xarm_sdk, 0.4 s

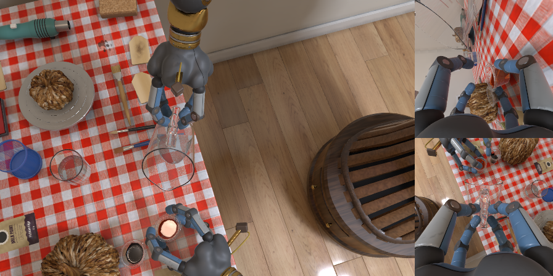R 819 -263 203, 28 47 -84, 45 -83 -31, 26, tips 0 -24 177, 23 3 177, 2 22 177, -21 -2 176. L 905 -50 72, 51 -79 -34, -72 -18 -67, 71, tips 0 45 179, 45 0 178, 0 -45 177, -48 -1 178. Camera 850 26 970, -11 -28 -96, -96 29 2
right.set_servo_cartesian([819.2, -263.0, 203.2, -159.4, -26.6, 18.9])
right.set_gripper_position(115)
right.move_thumb(0.0, -23.5, 177.1)
right.move_index(22.7, 3.1, 177.2)
right.move_middle(1.9, 22.4, 176.8)
right.move_ring(-21.4, -2.4, 176.3)
left.set_servo_cartesian([905.4, -50.2, 71.6, -116.8, -41.5, -128.9])
left.set_gripper_position(310)
left.move_thumb(0.0, 45.5, 178.7)
left.move_index(44.7, 0.0, 178.4)
left.move_middle(0.0, -45.3, 177.5)
left.move_ring(-48.3, -1.0, 178.5)

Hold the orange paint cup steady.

right.set_servo_cartesian([841.8, -224.8, 200.9, -164.1, -18.8, 26.2])
right.set_gripper_position(50)
right.move_thumb(2.0, -5.9, 166.4)
right.move_index(0.8, -13.1, 163.2)
right.move_middle(-11.9, 3.2, 165.4)
right.move_ring(-4.1, 13.2, 166.0)
left.set_servo_cartesian([904.6, -42.8, 64.1, -117.3, -41.9, -142.4])
left.set_gripper_position(302)
left.move_thumb(0.0, 43.5, 177.8)
left.move_index(44.6, 0.0, 178.5)
left.move_middle(0.0, -45.3, 177.4)
left.move_ring(-45.4, 0.4, 177.8)
